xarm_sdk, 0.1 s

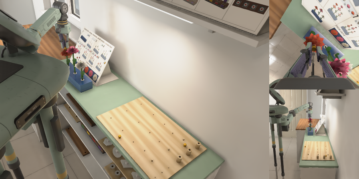R 800 228 231, 0 0 -100, 14 -99 0, 13. Base. Camera -362 -563 878, 78 19 -59, 29 -95 7
arm.set_servo_cartesian([800.2, 228.3, 231.2, 179.8, 0.0, 7.9])
arm.set_gripper_position(89)
base.move(0.0, 0.0, 0.0)

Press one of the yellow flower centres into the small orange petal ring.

arm.set_servo_cartesian([800.1, 228.3, 226.2, 179.7, 0.0, 7.9])
arm.set_gripper_position(56)
base.move(0.1, 0.0, 0.0)
